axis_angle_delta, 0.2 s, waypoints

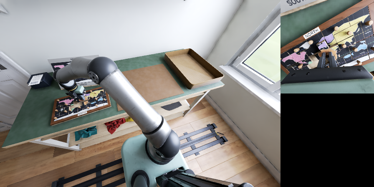R 503 430 46, 0 0 -100, -31 -95 0, 11. Base. Camera 3 128 631, 57 -18 -80, -30 -95 0

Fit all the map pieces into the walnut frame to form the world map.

position: 0.0 -0.1 -0.1; gripper: 0.0
base: 0.0 0.0 0.0
